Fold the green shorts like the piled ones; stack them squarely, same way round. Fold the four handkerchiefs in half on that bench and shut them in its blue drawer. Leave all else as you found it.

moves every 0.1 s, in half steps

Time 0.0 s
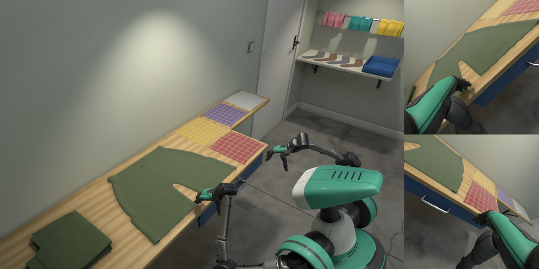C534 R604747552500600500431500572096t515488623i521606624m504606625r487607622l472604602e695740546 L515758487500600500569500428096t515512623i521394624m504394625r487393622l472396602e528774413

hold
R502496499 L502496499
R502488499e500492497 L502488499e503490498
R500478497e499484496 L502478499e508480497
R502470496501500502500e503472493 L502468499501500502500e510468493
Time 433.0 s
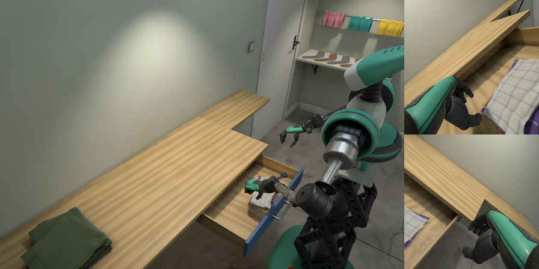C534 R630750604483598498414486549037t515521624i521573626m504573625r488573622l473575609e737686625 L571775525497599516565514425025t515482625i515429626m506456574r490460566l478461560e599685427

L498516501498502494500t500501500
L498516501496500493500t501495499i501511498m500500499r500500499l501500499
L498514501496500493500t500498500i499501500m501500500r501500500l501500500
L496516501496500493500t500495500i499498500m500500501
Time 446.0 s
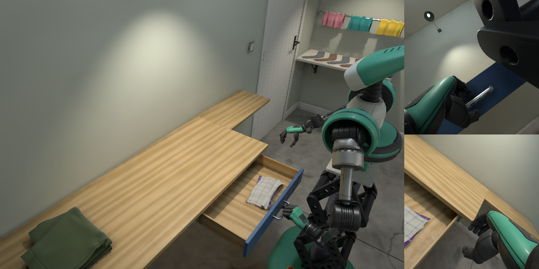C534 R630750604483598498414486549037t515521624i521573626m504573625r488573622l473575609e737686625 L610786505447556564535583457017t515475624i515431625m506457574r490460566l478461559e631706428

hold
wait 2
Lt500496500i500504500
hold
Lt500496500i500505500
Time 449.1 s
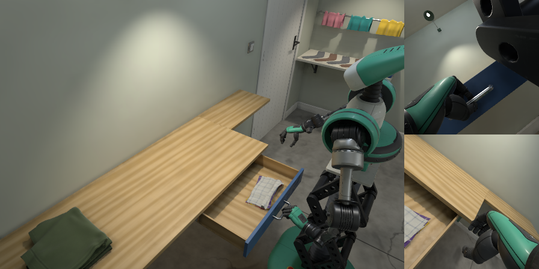C534 R630750604483598498414486549037t515521624i521573626m504573625r488573622l473575609e737686625 L609787506447556564535583457000t516459623i517447625m507456564r490459557l478459551e631706428

L494498505
L486498511
L478496518
L471496524r500499500
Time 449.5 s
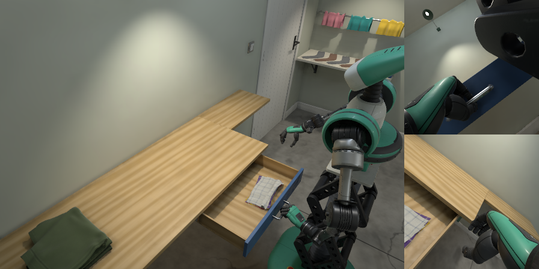C534 R631750604482598498414486548037t515521624i521573626m504573625r488573622l473575609e737686625 L606787508447556564535583457000t516460624i517451624m507455563r489458556l478458551e631707429

L463494528i505522488
L460496530i504522488
L469496525
L481496515t503474488
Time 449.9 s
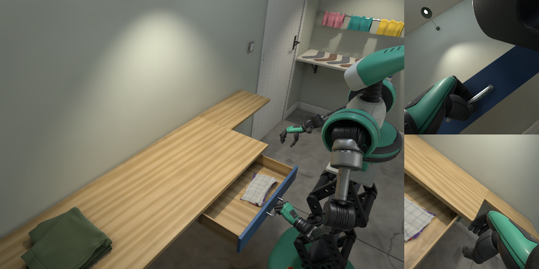C534 R630750604483598498414486549037t515521624i521573626m504573625r488573622l473575609e737686625 L600787513447556564535583457000t515460624i518452624m507455563r490457556l478458551e628708431

Li504522488
hold
L500500500
hold
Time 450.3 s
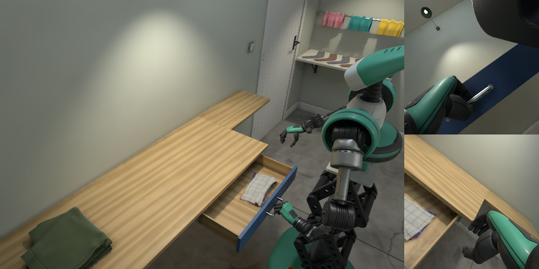C534 R631750604482598498414486549037t515521624i521573626m504573625r488573622l473575609e737686625 L600787513447556564535583457000t515460624i517451624m507455563r490457556l478458551e628708431

hold
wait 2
L495498504
L489498509t502481492i503516492
L481498515t502485494i502512494r500500499
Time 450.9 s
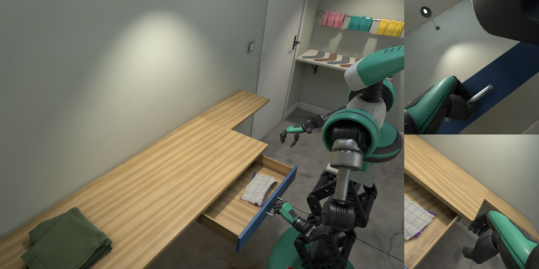C534 R631750604482598498414486548037t515521624i521573626m504573625r488573622l473575609e737686625 L599788514447556564535583457000t515461624i517451624m507455563r490457556l478458551e628708431

L474498522t502482493i503515493
L468498524t502478491i503517491
L465496526t503475489i504519490
L463496528t503473488i504521488
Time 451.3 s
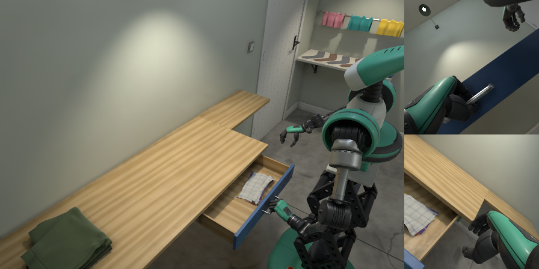C534 R631750604482598498414486548037t515521624i521573626m504573625r488573622l473575609e737686625 L593788518447556564535583457000t515462624i518453624m507455563r490457556l478458551e626710433

L463496528
L462496529t503473488i504521488
L463496531
L463496531
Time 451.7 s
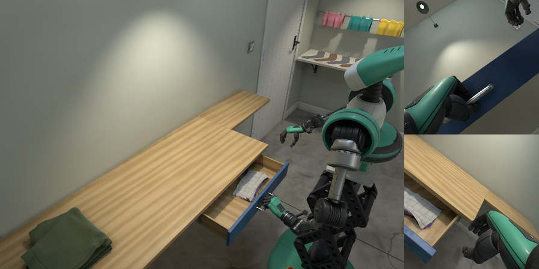C534 R631750604482598498414486549037t515521624i521573626m504573625r488573622l473575609e737686625 L587788524447556564535583457000t515462624i518453623m507455562r490457556l478458551e623711436

L463496528
L463496528
L463496528t503476490i504517491m500499499r500499499l500500499
L462496529t502485494i502509495m500499498r500499498l500499498
